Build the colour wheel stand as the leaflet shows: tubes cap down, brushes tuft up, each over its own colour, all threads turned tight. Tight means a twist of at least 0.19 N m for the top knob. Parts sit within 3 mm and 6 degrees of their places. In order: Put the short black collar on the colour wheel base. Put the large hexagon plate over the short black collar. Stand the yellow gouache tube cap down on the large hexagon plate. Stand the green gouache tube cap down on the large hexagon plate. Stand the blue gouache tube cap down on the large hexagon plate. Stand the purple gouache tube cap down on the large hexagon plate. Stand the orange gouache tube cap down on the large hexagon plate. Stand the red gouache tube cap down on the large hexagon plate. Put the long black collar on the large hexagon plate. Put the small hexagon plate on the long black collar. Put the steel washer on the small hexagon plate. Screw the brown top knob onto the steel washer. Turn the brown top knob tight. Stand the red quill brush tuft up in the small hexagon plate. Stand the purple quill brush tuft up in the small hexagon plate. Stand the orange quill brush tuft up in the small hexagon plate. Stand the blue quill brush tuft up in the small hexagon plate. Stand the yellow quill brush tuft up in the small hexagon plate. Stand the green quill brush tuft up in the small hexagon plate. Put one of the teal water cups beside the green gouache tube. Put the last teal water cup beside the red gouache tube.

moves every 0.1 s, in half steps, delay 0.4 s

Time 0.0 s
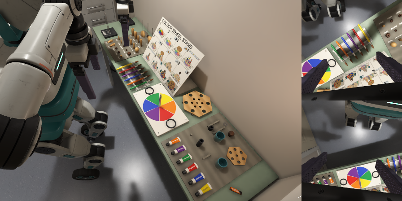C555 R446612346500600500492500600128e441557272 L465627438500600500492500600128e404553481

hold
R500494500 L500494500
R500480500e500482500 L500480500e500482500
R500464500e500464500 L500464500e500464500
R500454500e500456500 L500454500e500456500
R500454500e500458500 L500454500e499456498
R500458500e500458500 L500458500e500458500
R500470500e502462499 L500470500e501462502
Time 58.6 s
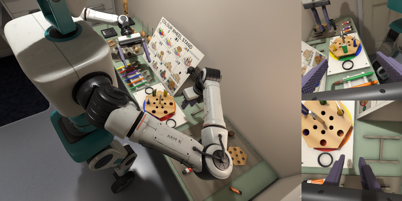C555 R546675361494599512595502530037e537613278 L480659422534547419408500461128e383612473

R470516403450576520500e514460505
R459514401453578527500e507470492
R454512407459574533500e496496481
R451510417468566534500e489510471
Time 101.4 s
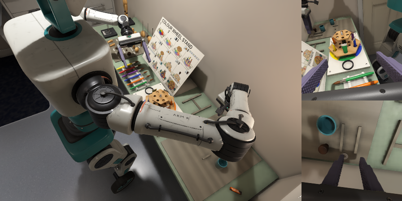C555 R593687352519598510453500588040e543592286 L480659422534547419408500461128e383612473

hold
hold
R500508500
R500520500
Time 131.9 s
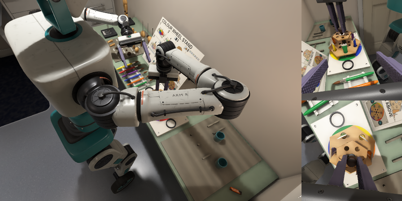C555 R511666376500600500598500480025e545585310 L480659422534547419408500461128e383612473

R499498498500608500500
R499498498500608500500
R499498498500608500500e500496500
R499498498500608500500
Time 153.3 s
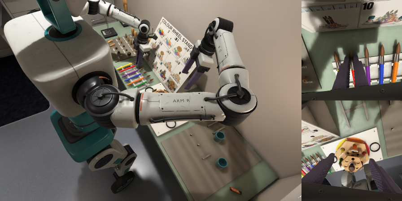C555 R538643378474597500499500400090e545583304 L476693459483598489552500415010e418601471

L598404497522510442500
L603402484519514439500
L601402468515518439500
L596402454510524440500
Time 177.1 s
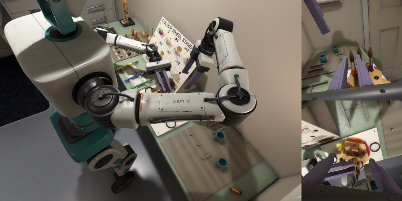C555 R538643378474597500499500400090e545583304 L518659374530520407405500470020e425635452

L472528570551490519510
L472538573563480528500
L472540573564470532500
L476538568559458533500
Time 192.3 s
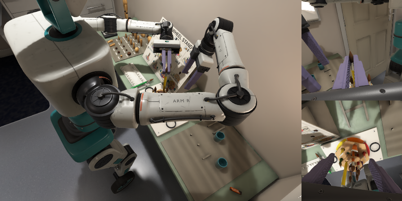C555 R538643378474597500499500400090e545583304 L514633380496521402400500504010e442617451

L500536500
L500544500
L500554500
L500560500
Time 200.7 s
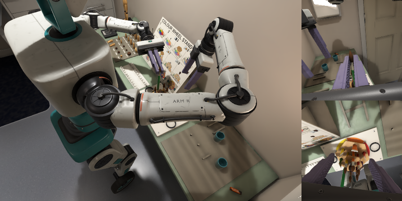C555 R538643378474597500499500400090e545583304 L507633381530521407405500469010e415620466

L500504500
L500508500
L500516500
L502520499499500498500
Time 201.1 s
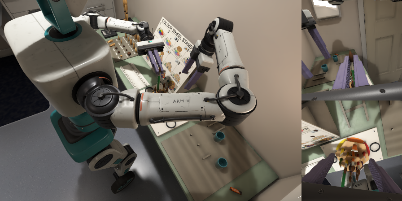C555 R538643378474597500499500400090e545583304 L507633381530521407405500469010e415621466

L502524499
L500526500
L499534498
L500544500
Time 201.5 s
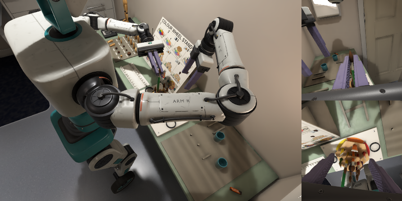C555 R538643378474597500499500400090e545583304 L507635381530521407405500469010e415622465

L500556500
L500562500
L500562500e502520486
L500554500501500502500
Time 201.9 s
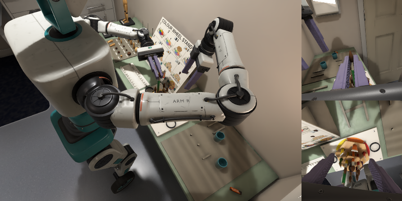C555 R538643378474597500499500400090e545583304 L507642381530520407405500469010e415625464

L500538500
L500522500
L500508500
L500502500
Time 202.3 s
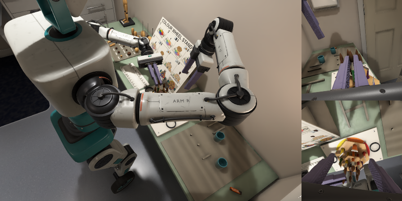C555 R538642378474597500499500400090e545583304 L507654381530520407405500469010e415631460

hold
hold
L500500500500500500510
hold
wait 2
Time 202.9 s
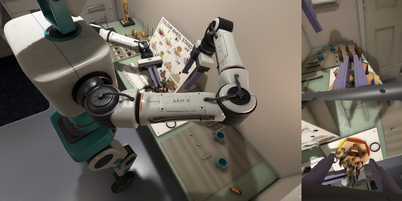C555 R538643378474597500499500400090e545583304 L507659381530521407405500469010e415633459

R500502497 L500500503
R508506487500502497500 L496498511
R517514470500506497500 L494496522
R527526445499510496500 L487492540
R537536425500514493472 L477488557
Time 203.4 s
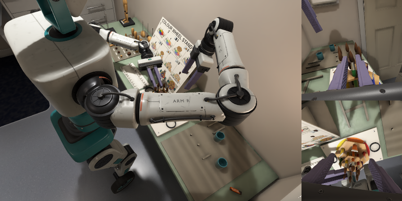C555 R538643378474597500499500400090e545583304 L507659381530521407405500469020e415633459

R543540411498518491500 L466484575
R547544403498520491500 L455482588
R548546400498520491500 L445484598
R549546399498520491500 L439482602
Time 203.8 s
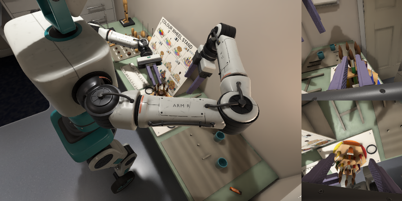C555 R541646372476597501495500400090e545585297 L506658386530521407405500469020e412632461

R549546399496520491500 L437482606e451470521
R549546399496520491500 L437482604e460468520
R549546399496520491500 L444484596e468474514
R548546397496520491500 L451486581e477480509
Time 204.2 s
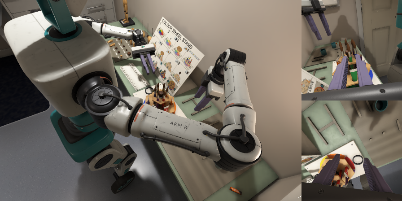C555 R551655351483598504480500402062e540588277 L496655404530521407405500469020e402627466

R549546399496520491500 L464490559
R549544402496520491500 L477492537
R544542408496518491500 L490498517
R539536419496516491500 L498500504
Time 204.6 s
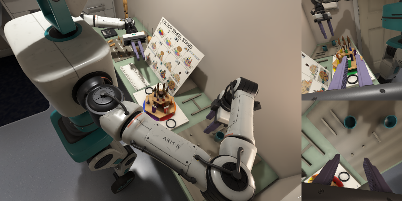C555 R562666328490599504465500406062e531591261 L483651427530521407405500469020e392621470

R529524441496512495500
R518514464498506497500
R508506484
R502502496499502498500
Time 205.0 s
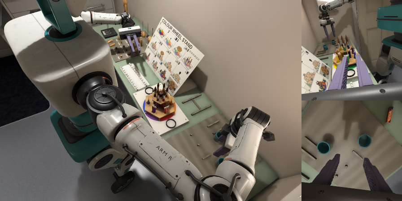C555 R572676306497600502452500412062e524591252 L477649436530521407405500469020e389619471

hold
hold
R502514499
R503530498
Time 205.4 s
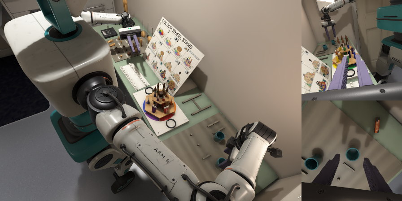C555 R577679297500600500447500415062e522591250 L477649436530521407405500469020e389619471

R504546495
R506550495
R503538498
R500522500500500500468
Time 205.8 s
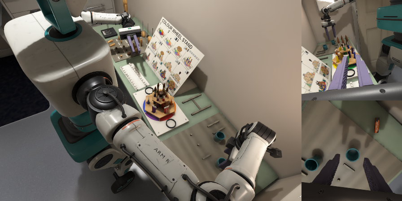C555 R577680297500600500446500416062e522591250 L477649436530521407405500469020e389619471

R500510500
hold
hold
hold
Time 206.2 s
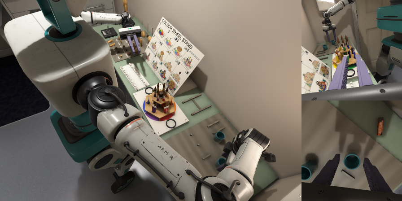C555 R578690296500600500446500416062e525593253 L477649436530521407405500469020e389619471

hold
R500498500
R500490500
R501478502
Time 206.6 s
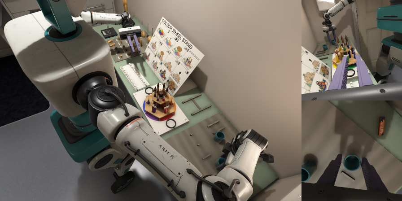C555 R578691296500600500446500416041e525593253 L477649436530521407405500469020e389619471

R499466508
R498456521
R497454550
R491460576
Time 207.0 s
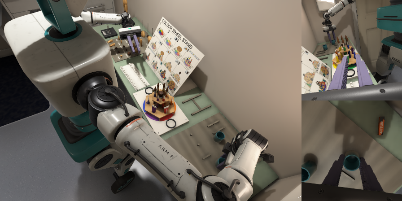C555 R578691296500600500446500416039e525593253 L477649436530521407405500469020e389619471

R489468600e537496543
R487476614e544496557
R482478620e547498567
R476478619e543496568
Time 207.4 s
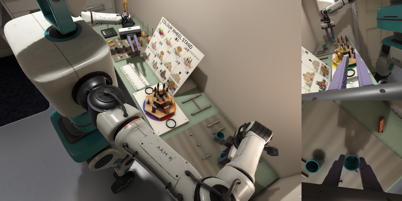C555 R577682302500600500446500416039e525592253 L477649436530521407405500469020e389619471

R471476619
R465476618
R457478614
R449478610503498500500
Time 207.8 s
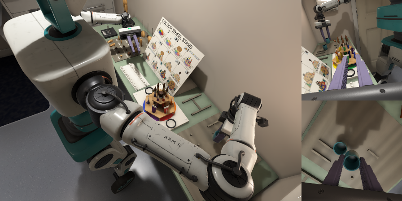C555 R574676326500600499446499416039e534592265 L477649436530521407405500470020e390619471

R440476604
R431476598
R421478591
R413478584e505488574
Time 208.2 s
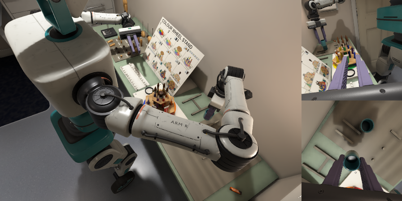C555 R567671352500600499446499416039e542591282 L477649436530521407405500469020e389619471

R406476575e501484576
R401478568
R396484562
R394492556
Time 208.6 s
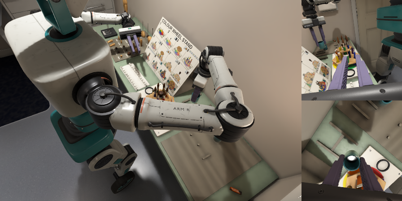C555 R552666374500600500447500415039e545590299 L477649436530521407405500470020e389619471

R394510549
R398530543
R409554538
R419572532
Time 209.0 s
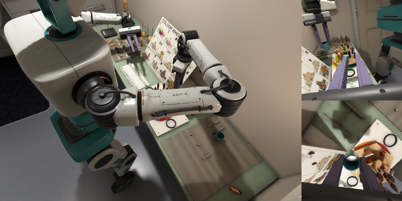C555 R530661389500600500447500415039e545588316 L477649436530521407405500470020e390619471

R435578523
R453570517e478532541
R471552511e485520526
R486532505e491518512
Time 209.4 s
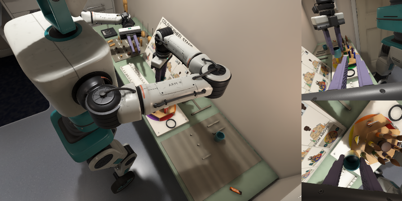C555 R508667399500600500447500415039e541591332 L477649436530521407405500470020e390619471

R496514501
hold
hold
hold
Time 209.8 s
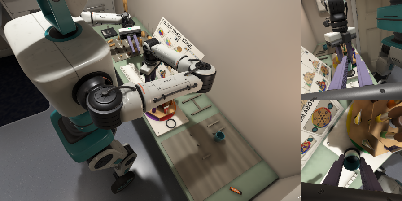C555 R497682403500600500447500415039e536599341 L477649436530521407405500470020e389619471

R500504500
R500508500
R500514500
R500518500
R500516500
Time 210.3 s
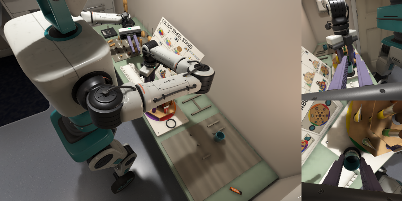C555 R496684403500600501447500415039e536600341 L477649436530521407405500469020e390619471

R500510500
hold
R498502501
hold
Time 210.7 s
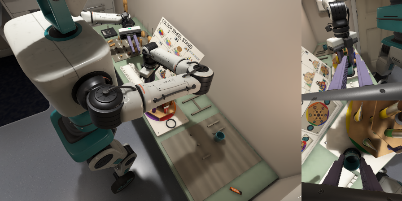C555 R496687403500600501447500415039e536602342 L477649436530521407405500469020e390619471

R500500500
R500500500500500500518
hold
hold
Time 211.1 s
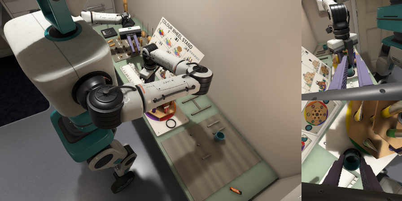C555 R496689403500600501447500415039e535603342 L477649436530521407405500469020e390619471

hold
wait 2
R500498500
R500490500
R502478499
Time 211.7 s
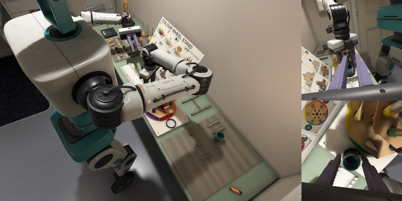C555 R496689403500600501447500415057e535603342 L477649436530521407405500469020e390619471

R508460497
R515440494
R529422489
R543412481
R557406476
